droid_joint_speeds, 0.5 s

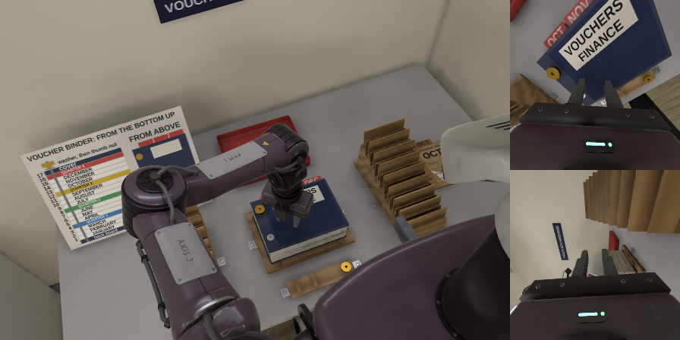R joints -35 34 -43 105 58 22 -69, 345 -201 137, 100 0 0, 0 -6 -100, 25. L joints 84 15 -109 85 -69 -4 -64, 462 38 126, 0 1 -100, -70 -72 -1, 36. Torso joints 831. Base. Camera 6 198 1034, 56 -12 -82, -33 -94 -9

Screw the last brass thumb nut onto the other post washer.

[0.00, 0.00, 0.00, 0.00, 0.00, 0.00, 0.00, 0.77, -0.10, -0.12, 0.11, 0.18, -0.11, -0.16, 2.09, 0.68, -0.001, 0.000, 0.000, 0.000]
